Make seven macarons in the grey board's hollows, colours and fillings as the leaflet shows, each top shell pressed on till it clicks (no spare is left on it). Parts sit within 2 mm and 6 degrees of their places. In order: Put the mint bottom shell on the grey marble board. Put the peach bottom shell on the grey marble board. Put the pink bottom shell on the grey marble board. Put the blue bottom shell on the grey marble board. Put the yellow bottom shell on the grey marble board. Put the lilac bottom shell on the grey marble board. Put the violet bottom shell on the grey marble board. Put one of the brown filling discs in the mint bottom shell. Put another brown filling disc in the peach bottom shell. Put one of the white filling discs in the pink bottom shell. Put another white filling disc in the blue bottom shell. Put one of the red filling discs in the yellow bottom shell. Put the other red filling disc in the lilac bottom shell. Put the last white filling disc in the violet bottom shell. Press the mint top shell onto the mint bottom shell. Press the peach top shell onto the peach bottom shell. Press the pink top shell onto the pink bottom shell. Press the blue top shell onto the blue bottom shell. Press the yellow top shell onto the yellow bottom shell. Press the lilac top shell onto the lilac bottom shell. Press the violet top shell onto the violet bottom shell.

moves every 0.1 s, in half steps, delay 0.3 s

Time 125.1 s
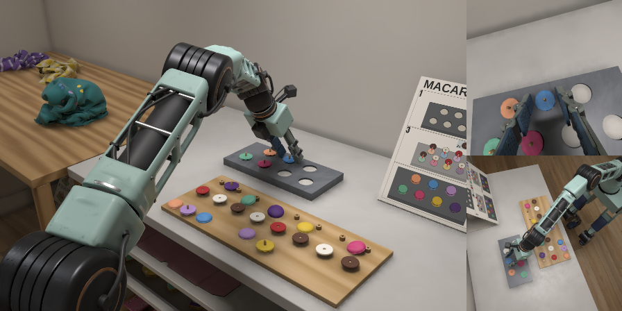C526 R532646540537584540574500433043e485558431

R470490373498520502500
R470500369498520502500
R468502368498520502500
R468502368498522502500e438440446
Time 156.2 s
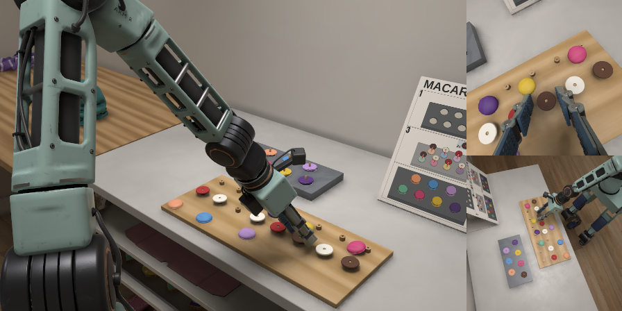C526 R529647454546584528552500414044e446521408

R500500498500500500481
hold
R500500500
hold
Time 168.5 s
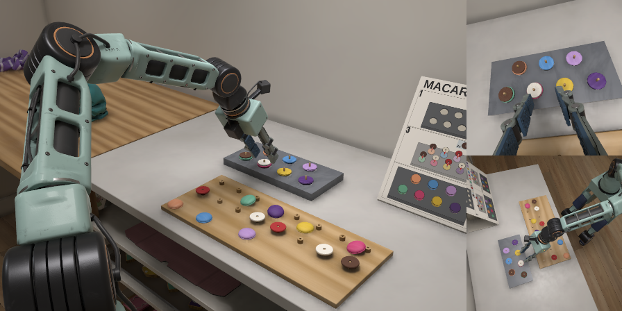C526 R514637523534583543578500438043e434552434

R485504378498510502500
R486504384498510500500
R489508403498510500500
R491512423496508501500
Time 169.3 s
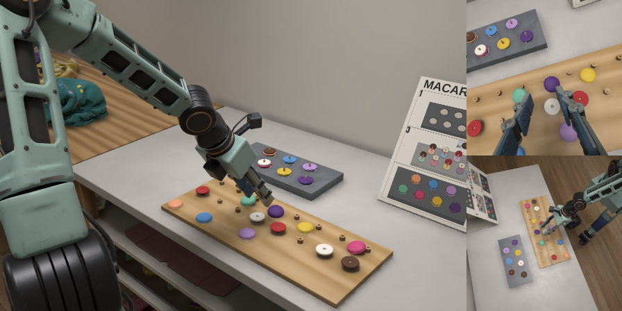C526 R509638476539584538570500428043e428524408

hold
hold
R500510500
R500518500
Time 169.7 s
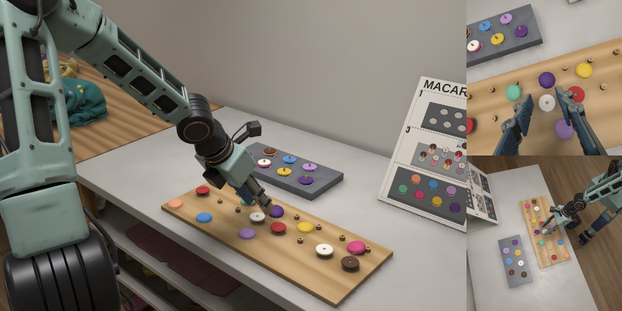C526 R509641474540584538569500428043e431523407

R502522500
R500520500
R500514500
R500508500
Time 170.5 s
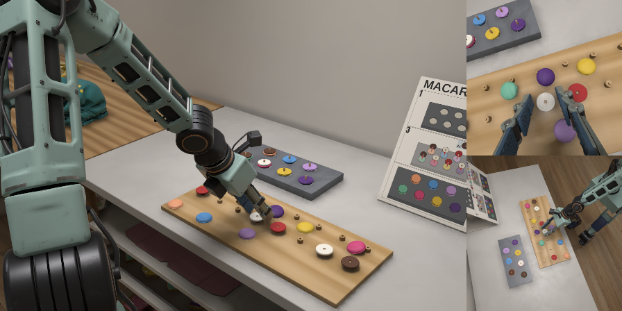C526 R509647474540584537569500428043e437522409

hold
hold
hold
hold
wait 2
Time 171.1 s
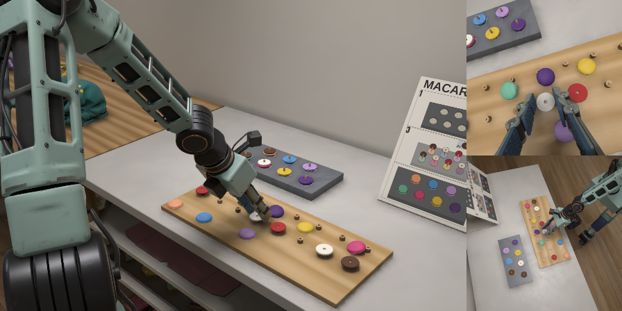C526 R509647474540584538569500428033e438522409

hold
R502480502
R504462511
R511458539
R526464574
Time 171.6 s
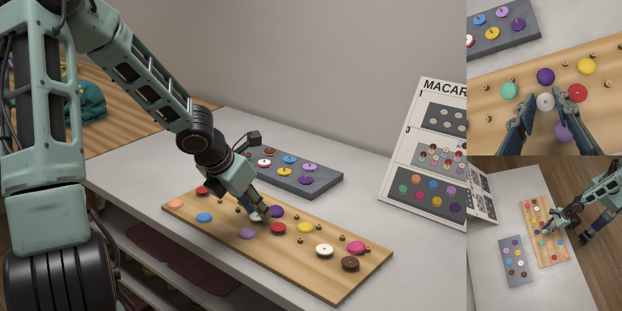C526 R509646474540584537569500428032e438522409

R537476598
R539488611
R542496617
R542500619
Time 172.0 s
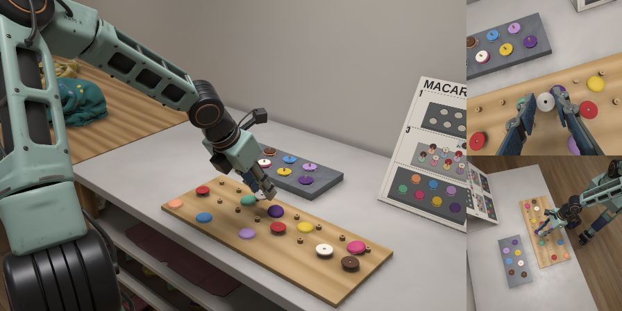C526 R513637486539584537569500428032e426529414

R544500619
R544498618
R543498613
R540500607
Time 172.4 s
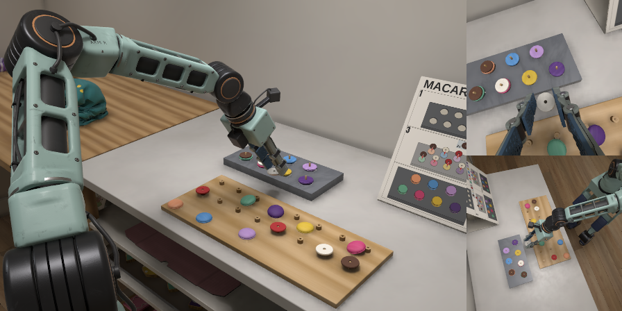C526 R521637511540584536569499427032e429547430

R533508591
R526514570
R515518539
R507520516504498501500
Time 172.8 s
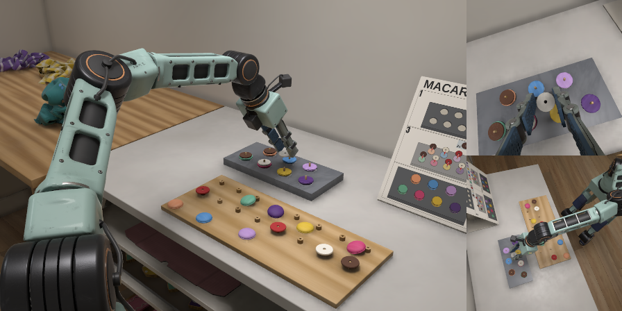C526 R530637534540585536569498427032e444565441

R501512504
hold
R500500500
hold
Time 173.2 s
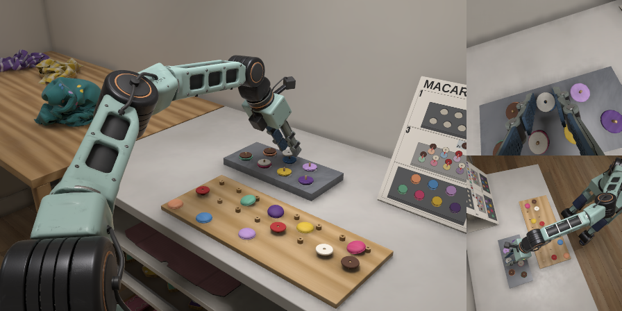C526 R532642541539584537569499428032e453574444

hold
R502502500
R504506501
R504510501
R500510500
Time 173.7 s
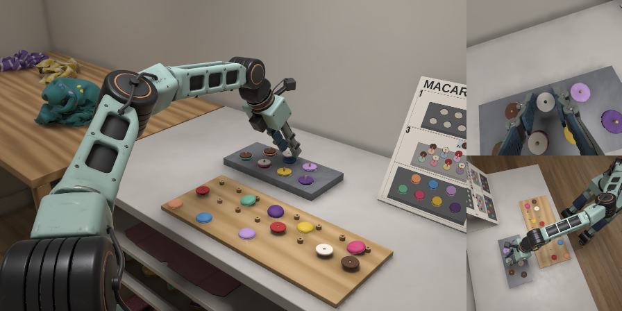C526 R532642541539584538569500428032e453574444

R500510500
R500510500
R500506500
hold
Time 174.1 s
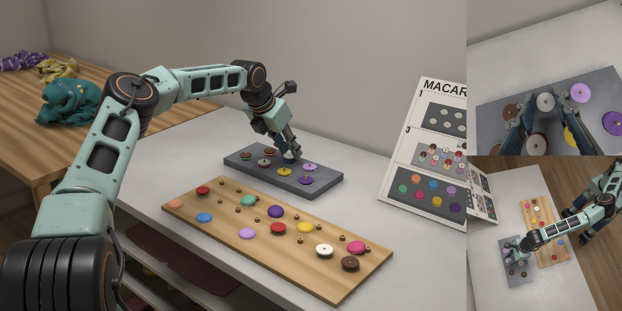C526 R533644541539584538569500428032e454575444

hold
R500502500500500500511
hold
hold
hold
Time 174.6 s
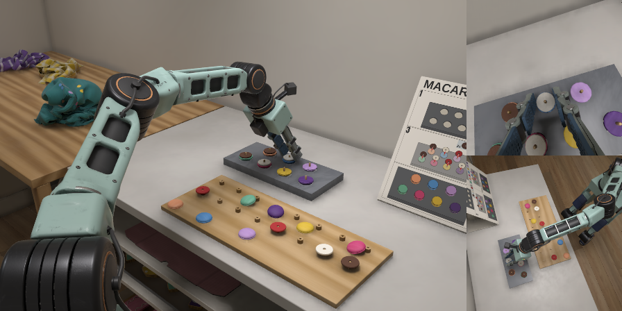C526 R533645541539584538569500428032e453575445

hold
hold
R494478497500498500500
R485460491500496500500
R454456472500492500500
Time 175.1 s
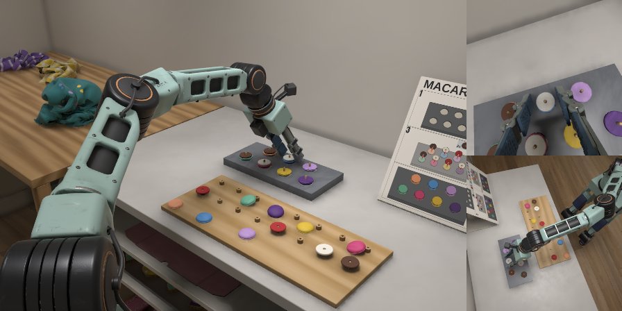C526 R533645541539584538569500428044e453575445

R422470450500488500500
R396484435500488500500
R389496428498486500500
R387502425498486500500
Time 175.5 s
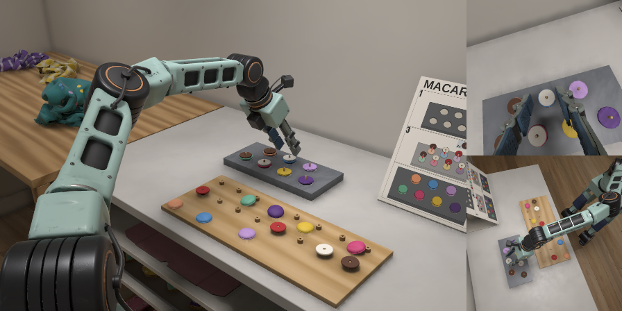C526 R529639538538584539572500430044e447568443

R387502425498486502500
R389504428498486502500
R395504431498486500500
R411506442498490500500
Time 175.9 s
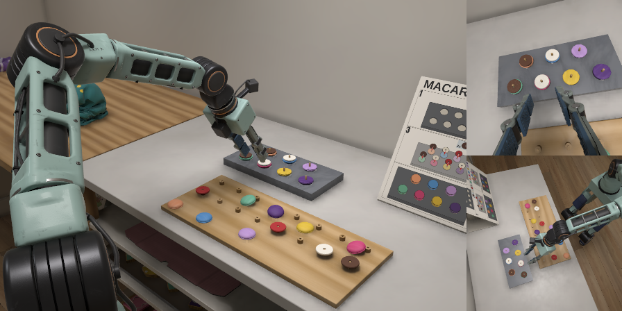C526 R505636523534583544579500438044e426549431

R431512453498492502500
R458520472498494502500
R482524489
R494516497
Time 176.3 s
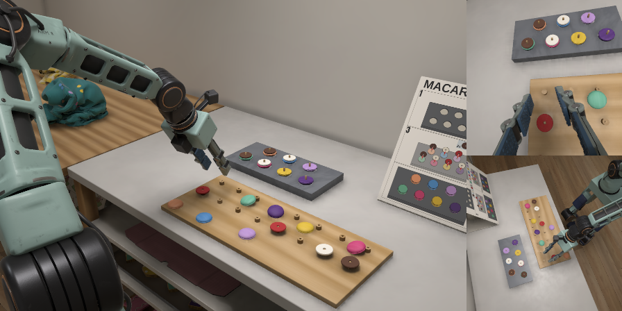C526 R483637508530583547585500447044e415536415

hold
R500500500
hold
hold
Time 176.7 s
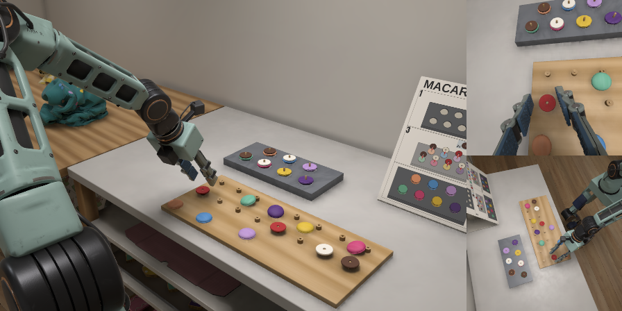C526 R478641504528583547586500449044e414534413

hold
R500510500
R502520500
R502524500
R500520500
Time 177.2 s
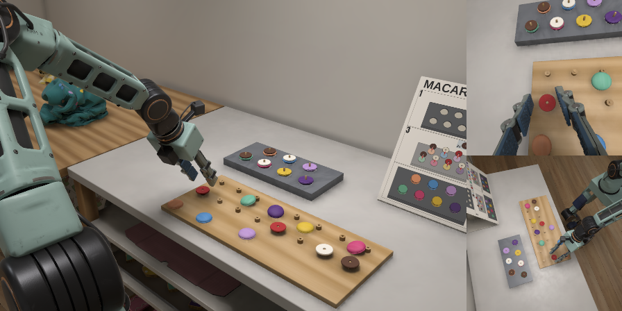C526 R478641504528584547586500449044e414534413

R500514500
R500508500
hold
hold
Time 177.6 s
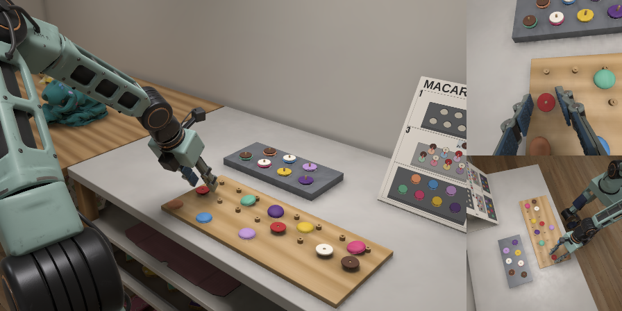C526 R478645504528584547586500449044e415535415

R500500500500500500480
hold
hold
hold
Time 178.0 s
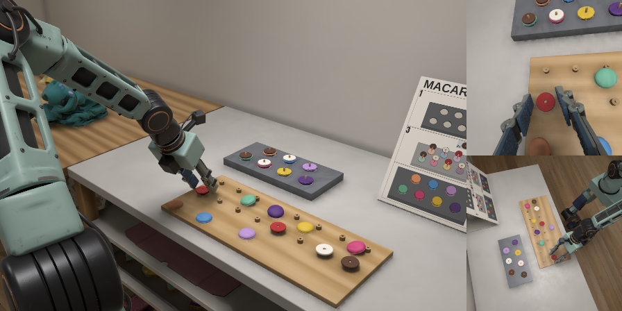C526 R478647504528584547586500449044e416535415

hold
hold
hold
hold
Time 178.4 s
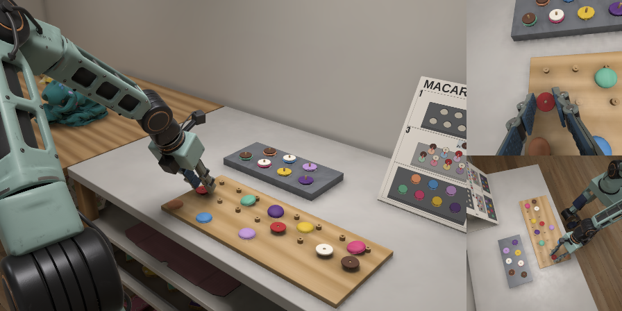C526 R478647505528584547586500449032e416535415

R506478501
R517456505500502500500
R551452519500504500500
R589464536498506500500
R618482547498506500500
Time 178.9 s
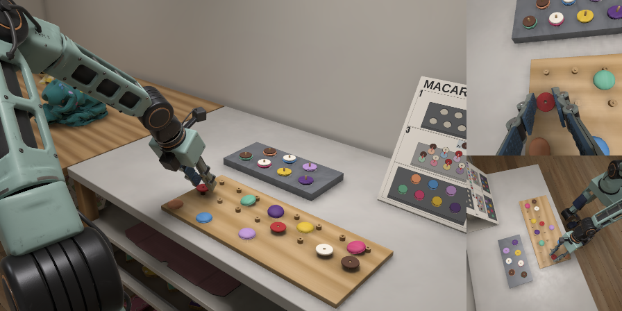C526 R479643505528584547586500449031e416535415

R627492551502506500500
R629498549502506498500
R623500548502506498500
R606504543502506498500
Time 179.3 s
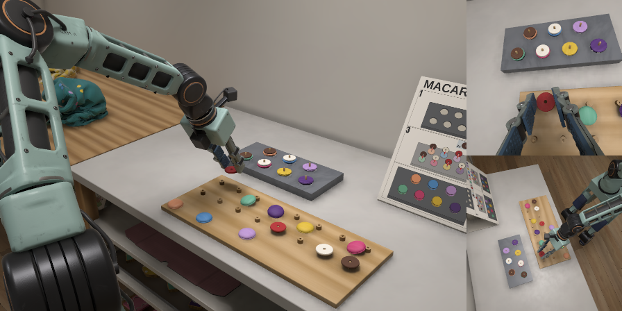C526 R499637513530584544583499445031e422539422

R584512533504506501500
R547520519
R517526509
R501518504
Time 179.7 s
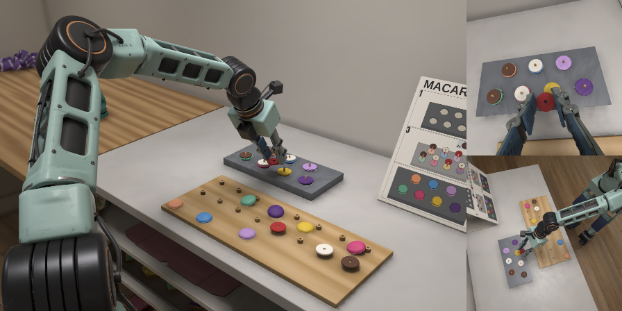C526 R523638523532585543581499441031e439550434

hold
hold
hold
R500502500
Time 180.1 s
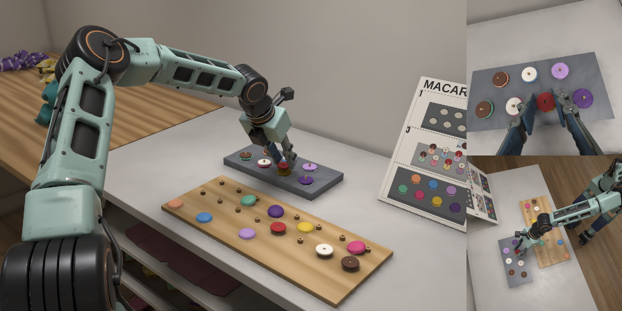C526 R528642524532584544580500440031e444554437

R502504500
R504508501
R502510500
R502510498
R502510498
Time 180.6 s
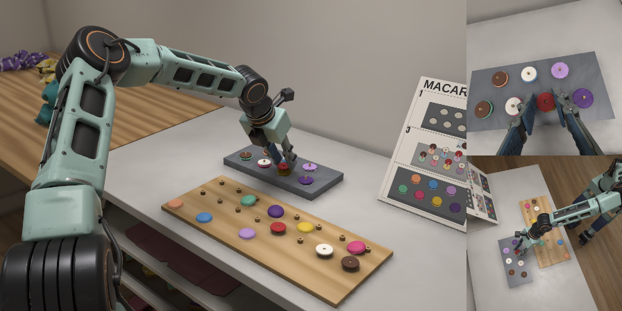C526 R528642524532584544580501440031e444554437

R502508498
hold
hold
R500502500500500500512
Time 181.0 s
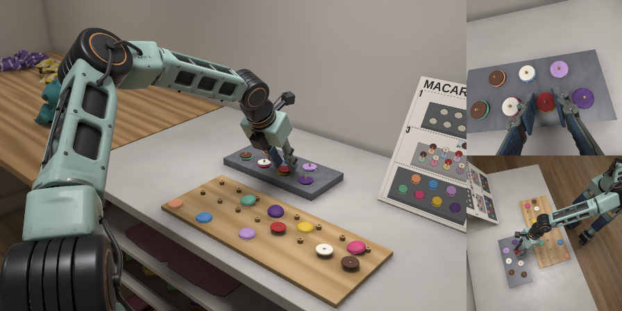C526 R528645524532584544580500440031e445555437

hold
hold
hold
hold
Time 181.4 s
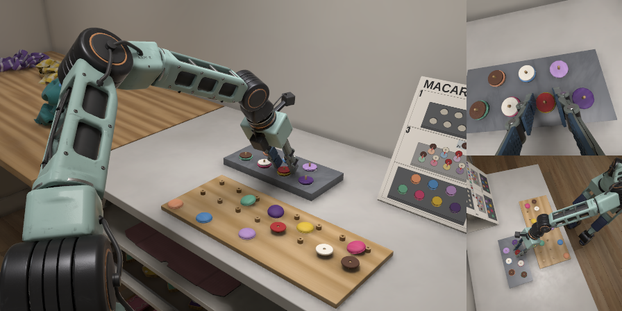C526 R528645524532584544580501440038e445555437

hold
R499480496500502500500
R497462485500504500500
R492460452500508500500
R486472416498510500500
R483482391498514500500
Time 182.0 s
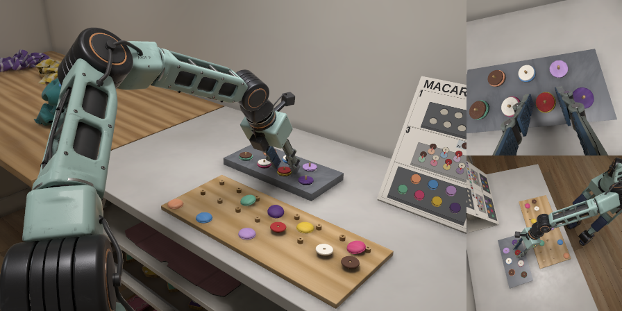C526 R528644524532584544580501440044e445554437

R481492381500516500500
R480500375500516500500
R482502375498516500500
R483504379496516501500
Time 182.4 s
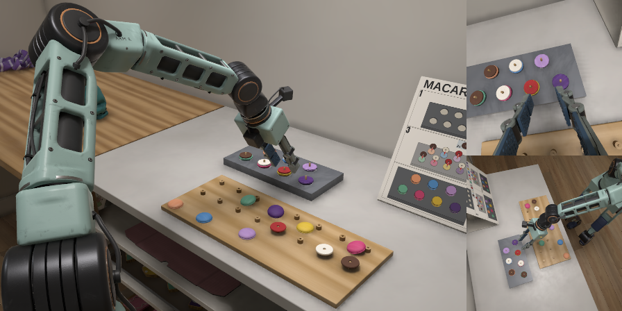C526 R526637508536584541575500434044e437543429

R483506387498516502500
R487510404498514502500
R489514425498510502500
R494520456498506500500
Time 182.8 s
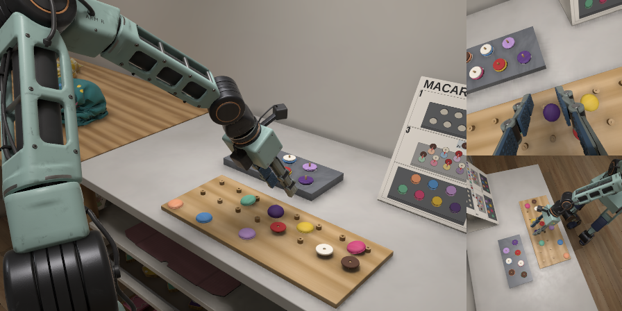C526 R521637481541583537567500426044e433528415

R500524480498504500500
R501518494
hold
hold
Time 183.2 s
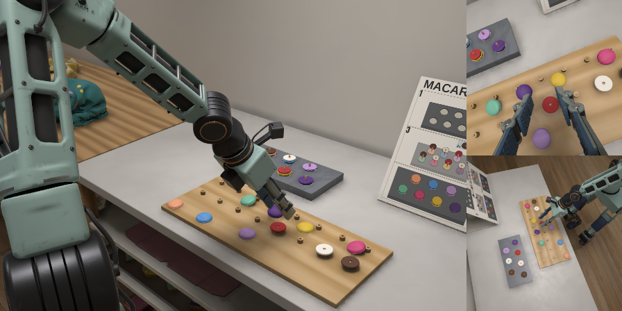C526 R519639465543584534561501421044e435521406

hold
R500510502
R500518502
R502522500
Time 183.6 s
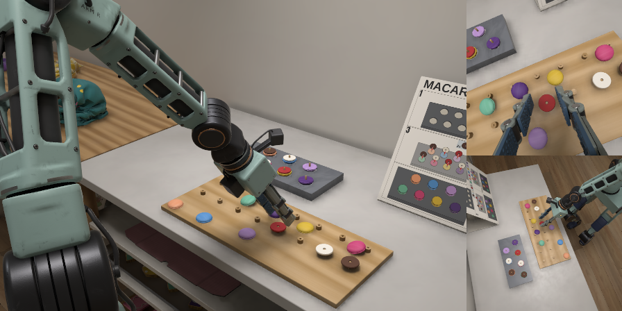C526 R519641464543584533561500421044e436521407

R502520500e546490492
R500514500e534492494
R500506500
hold
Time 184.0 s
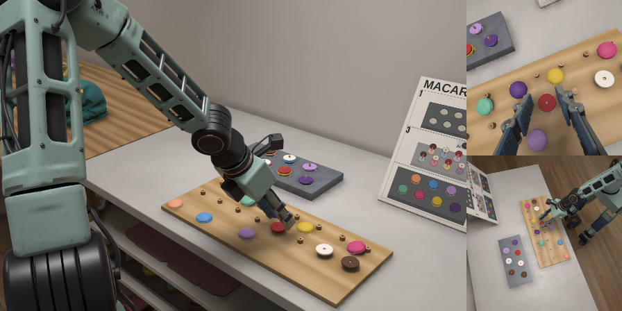C526 R519644464543584533561500421044e440521407

hold
hold
R500500500500500500480
hold
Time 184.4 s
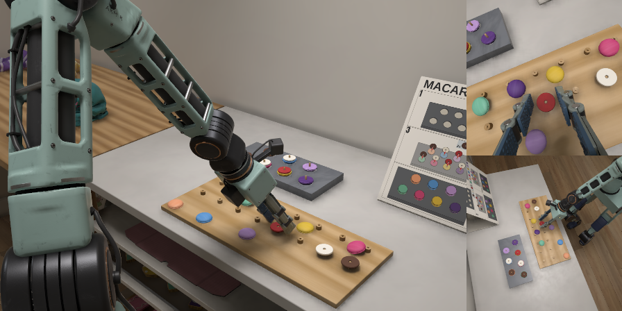C526 R519646464543584533561500421044e445520407

hold
hold
hold
hold
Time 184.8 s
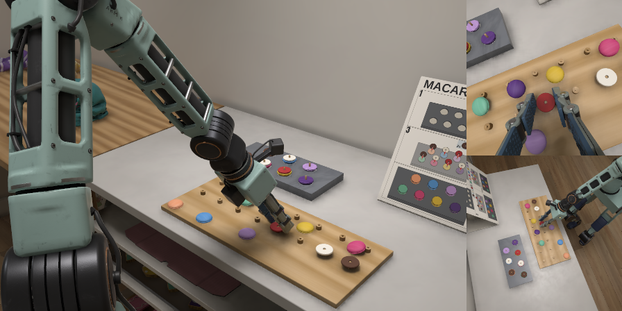C526 R519646464543584533561500421033e445520407

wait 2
R502482502e460508505
R504464511e431518512
R512458537e427536532
R527462568
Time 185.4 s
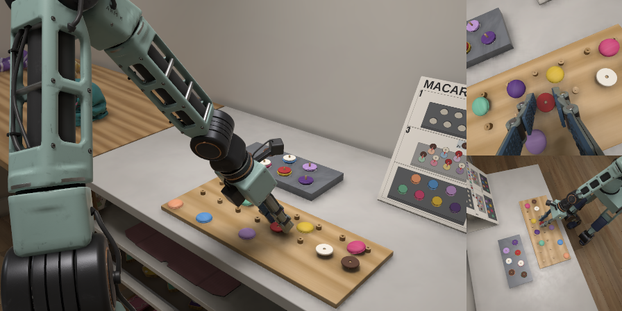C526 R519646464543584533561500421032e445520407

R538476596
R543488611
R546496616
R545498616
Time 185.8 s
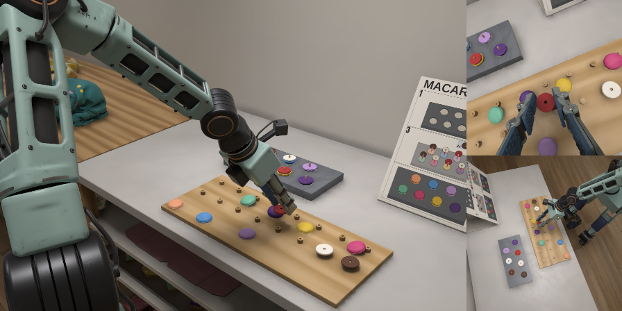C526 R522638472543584533561500421032e431527413

R545500616
R546500616
R545500612
R543502603
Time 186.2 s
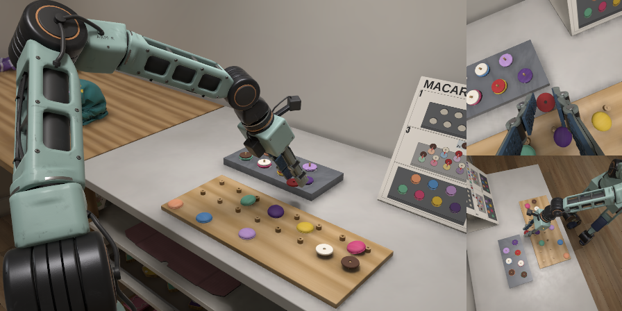C526 R532637497543584532560499420032e433545430

R535506587
R527512568
R515518539
R506520513
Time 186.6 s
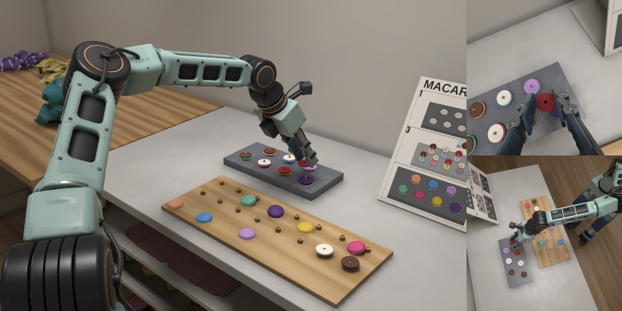C526 R541637521543585531560499420032e446563441

R502512502
hold
R502500502
hold
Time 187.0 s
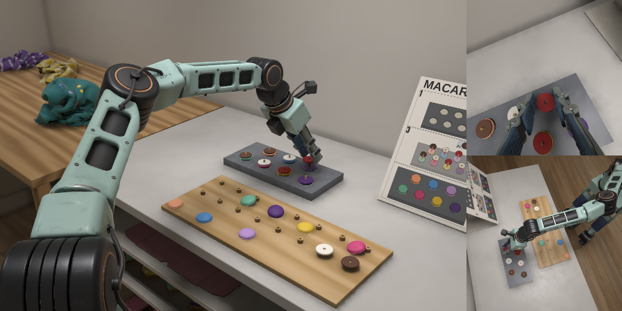C526 R544641530543584533561500421032e454571443

hold
hold
R502502500
R502506500
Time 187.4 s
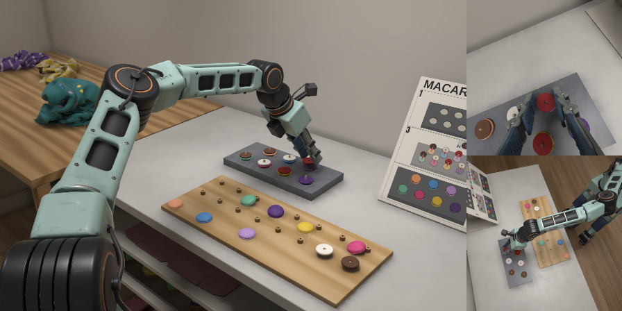C526 R544642530543584533561500421032e454571443

R502510500
R502512500
R502512500
R500510498
R500506498
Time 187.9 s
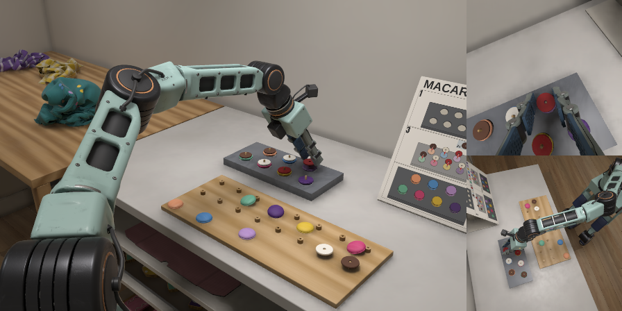C526 R545643530543584533561500421032e455572444

hold
hold
R500502500500500500511
hold
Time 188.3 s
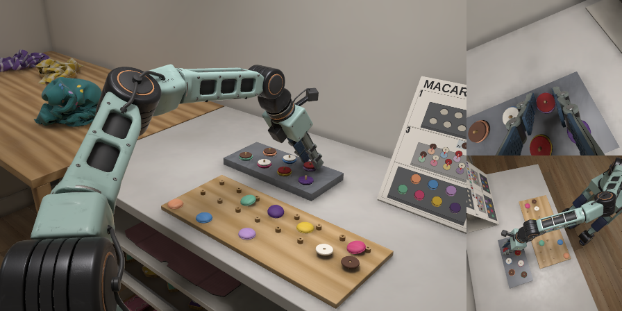C526 R545645530543584533561500421032e455572444

hold
hold
hold
R500500500
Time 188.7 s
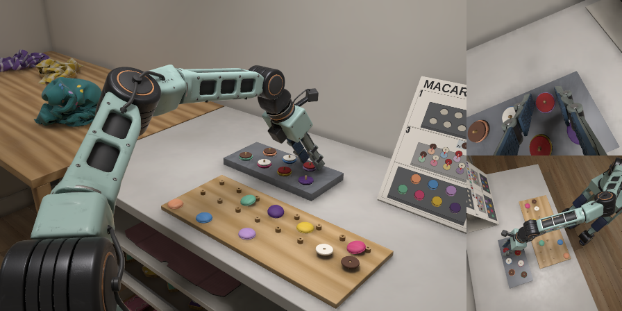C526 R545645530543584533561500421043e455572444

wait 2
R499478494
R500458480500502500500
R496456440500506500500
R493472399500508500500
R492484375500510500500
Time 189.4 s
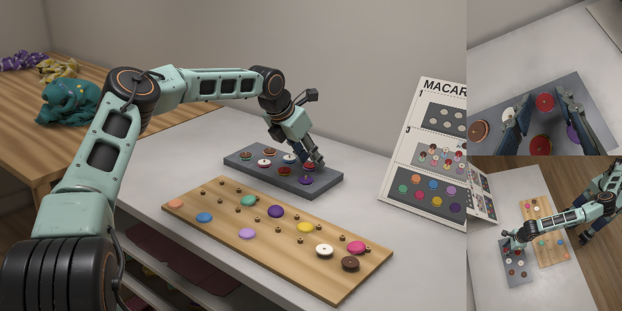C526 R545644529543584533561500421043e454571444

R492496362498512500500
R490502360498512502500
R490502360498510502500
R493500359498510500500
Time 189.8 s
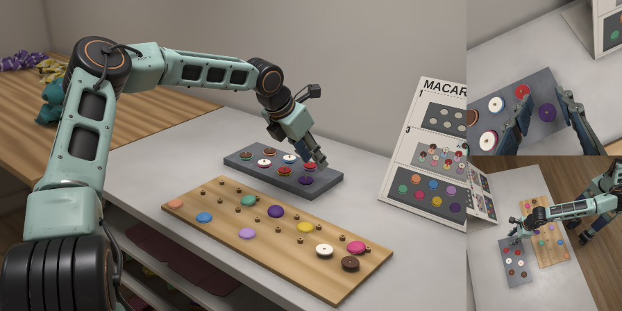C526 R544636510545583532557501418043e443556438

R492502362496512499500
R492502361496512501500
R493502367498512502500
R494506383498510502500
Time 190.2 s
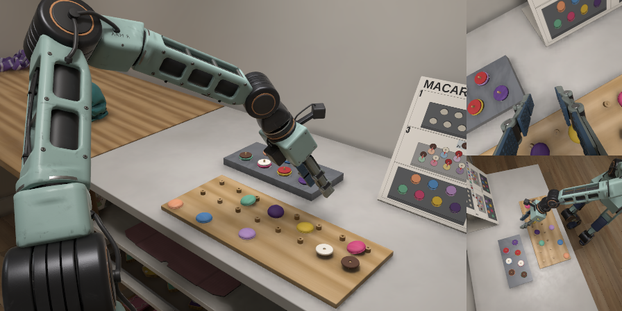C526 R542636480547583529550501414043e437539426

R496512410498508500500
R500520443
R501524472
R500518490498502502500
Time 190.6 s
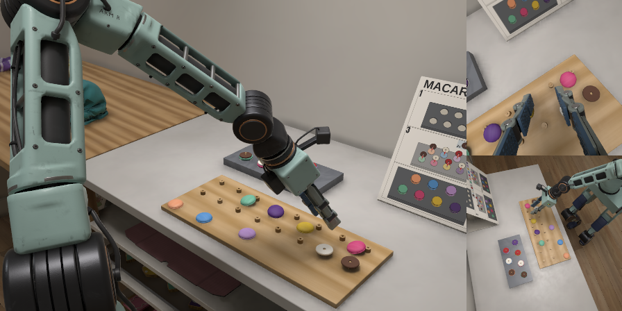C526 R540637452549584525544501410043e440524412

hold
R500502500
hold
hold
